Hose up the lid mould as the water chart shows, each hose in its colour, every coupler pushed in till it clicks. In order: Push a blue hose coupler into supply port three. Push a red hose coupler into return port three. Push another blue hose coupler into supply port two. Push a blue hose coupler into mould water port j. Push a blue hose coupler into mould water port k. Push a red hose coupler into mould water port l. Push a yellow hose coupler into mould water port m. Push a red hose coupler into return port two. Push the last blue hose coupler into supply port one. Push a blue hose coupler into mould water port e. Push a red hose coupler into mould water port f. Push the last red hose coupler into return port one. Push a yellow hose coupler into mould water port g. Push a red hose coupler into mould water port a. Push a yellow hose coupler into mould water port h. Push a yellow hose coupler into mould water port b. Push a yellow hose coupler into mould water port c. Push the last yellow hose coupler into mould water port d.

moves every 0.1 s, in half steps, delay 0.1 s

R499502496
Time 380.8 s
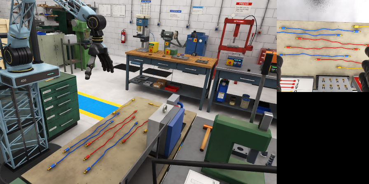C523 R450585510500600500550500587152t500408676i530590678m500590678r470590678e346469532

R501504496 B499500502
B498500509
B497500519
B498500529
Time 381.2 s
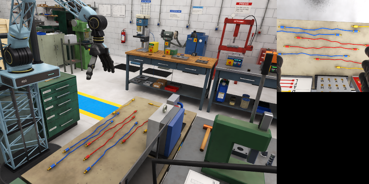C523 R452585511500600500548500588152t500408676i530590678m500590678r470590678e346468534

R495496521 B499500540
R487492522 B500500549
B501500555
B501500561
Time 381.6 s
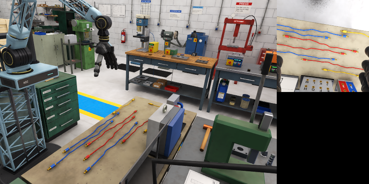C523 R456585532500600501537499593152t500408676i530590678m500590678r470590678e346467543

R506504526 B501500567
B502500571
B502500573
R498500500 B501500575
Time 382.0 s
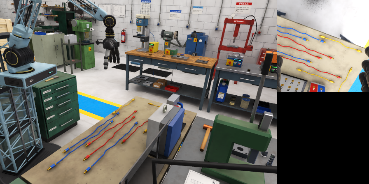C523 R460585571500600500517500599152t500408676i530590678m500590678r470590678e350467558

B500500575
B500500574
B500500571
B500500567
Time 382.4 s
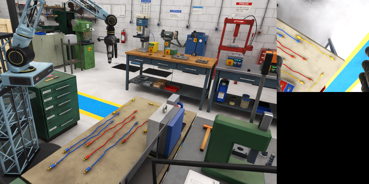C523 R454585611500600500495500600152t500408676i530590678m500590678r470590678e350467572

B500500562
R497500497 B500500557
B500501549
B500501540
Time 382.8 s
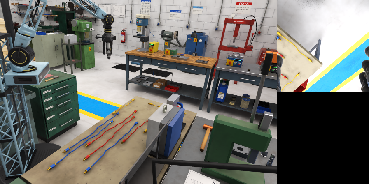C523 R444585641500600500476500597152t500408676i530590678m500590678r470590678e348467585

R499500496 B500501531
B500501523
B500501513
R499502496 B501501504
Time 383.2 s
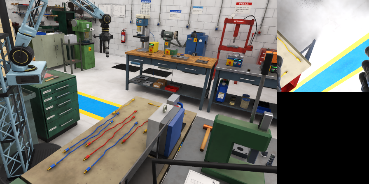C523 R437585654500600500468500595152t500408676i530590678m500590678r470590678e346467591

R499502496 B507501499
B517501499
B526501497
B535500494
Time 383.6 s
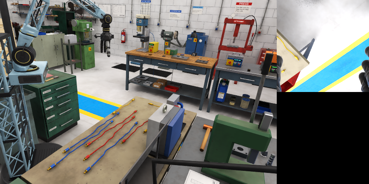C523 R440585657500600500467500594152t500408676i530590678m500590678r470590678e349467593

B543500492
B550500494
B556500495
B561500496
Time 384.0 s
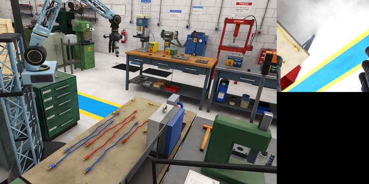C523 R460585663500600500467500595152t500408676i530590678m500590678r470590678e366467599

B565499496
B568499496
B570499498
B569499499
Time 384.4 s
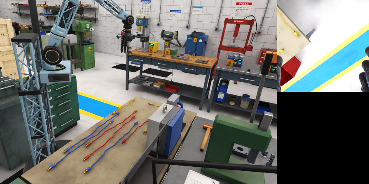C523 R488585671500600500468500595152t500408676i530590678m500590678r470590678e393467607

B567499499
B564499500
B560500500
B555500501
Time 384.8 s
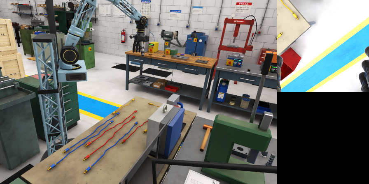C523 R515585679500600500468500595152t500408676i530590678m500590678r470590678e421467616

B548500500
B540500500
R497498497 B532500500
B523500500
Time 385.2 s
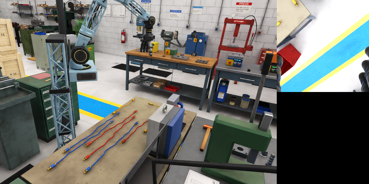C523 R531584684501600500468500595152t500408676i530590678m500590678r470590678e442467623

B514500500
B506500499
B500500493
B499500483
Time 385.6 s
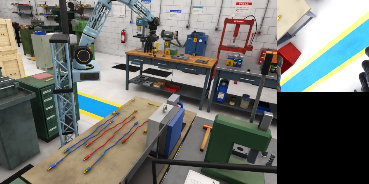C523 R539585686500600500469500595152t500408676i530590678m500590678r470590678e453469626

B500500471
R505502497 B500500460
B499500450
B499500441
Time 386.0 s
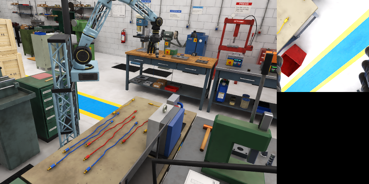C523 R547585671500600500478500598152t500408676i530590678m500590678r470590678e454469621

R489498487 B499499432
B499499430
B499499429
B500499429
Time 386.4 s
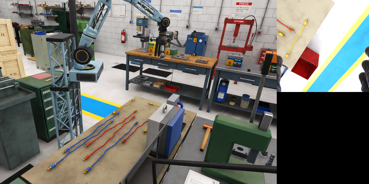C523 R558585635500600500499500600152t500408676i530590678m500590678r470590678e452467607

B501499430
B501499432
B501499437
B500499445
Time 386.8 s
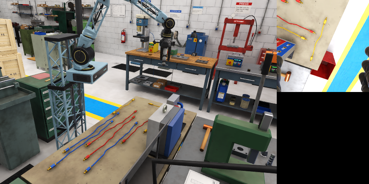C523 R561585600500600500520500598152t500408676i530590678m500590678r470590678e452467593

B499499454
R520508500 B500499463
B501499473
R500500500 B500499486
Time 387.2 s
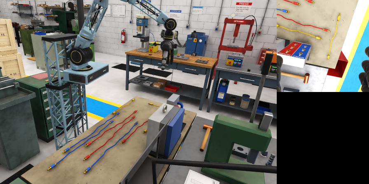C523 R560586576500600500532500595152t500408676i530590678m500590678r470590678e454469582

R492492507
R499498506
hold
hold
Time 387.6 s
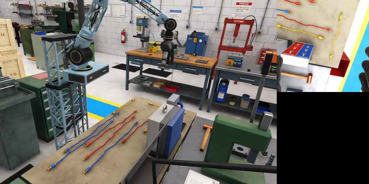C523 R560585575500600500534500594152t500408676i530590678m500590678r470590678e454469580

hold
hold
hold
hold
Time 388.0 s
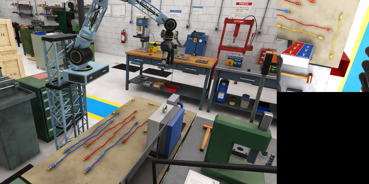C523 R559585575500600500534500594152t500408676i530590678m500590678r470590678e454469580

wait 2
B500500500
hold
Re502494498
R500502500
Re506488499
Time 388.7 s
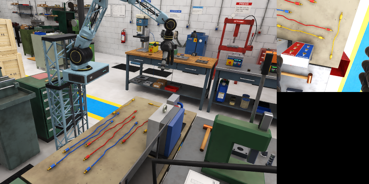C523 R559585575500600500534500594152t500408676i530590678m500590678r470590678e454469580

Re509484498
Re509480498
Re511480498
Re511476496
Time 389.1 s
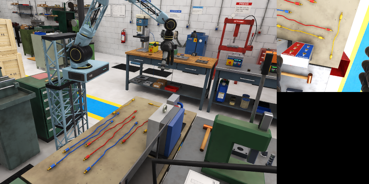C523 R559585575500600500534500594152t500408676i530590678m500590678r470590678e455466580

Re513474497
Re513474497
Re513472497
Re515470495
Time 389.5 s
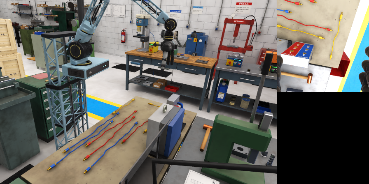C523 R559585574500600500534500594152t500408676i530590678m500590678r470590678e458460579

Re517470496
R498500500e517470496
Re517470496
Re519470496
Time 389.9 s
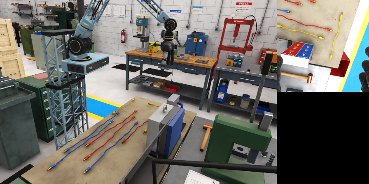C523 R559585574500600500534500594152t500408676i530590678m500590678r470590678e462454578

Re519470496
Re519470496
Re519472496
Re519472496
